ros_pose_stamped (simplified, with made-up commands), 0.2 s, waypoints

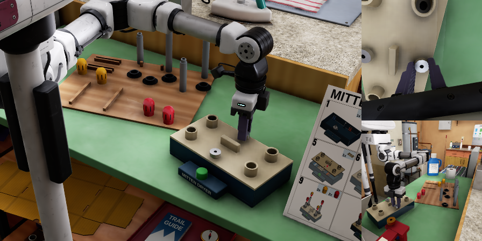R 579 -342 81, 0 0 -100, 100 7 0, 25. Base. Camera -363 -627 768, 75 36 -56, 45 -90 2
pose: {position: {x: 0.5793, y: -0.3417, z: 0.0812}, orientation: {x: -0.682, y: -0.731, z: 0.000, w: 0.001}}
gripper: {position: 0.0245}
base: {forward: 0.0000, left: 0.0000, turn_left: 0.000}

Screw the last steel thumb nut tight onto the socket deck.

pose: {position: {x: 0.5792, y: -0.3419, z: 0.0803}, orientation: {x: -0.682, y: -0.731, z: 0.000, w: 0.001}}
gripper: {position: 0.0355}
base: {forward: -0.0002, left: 0.0000, turn_left: 0.000}
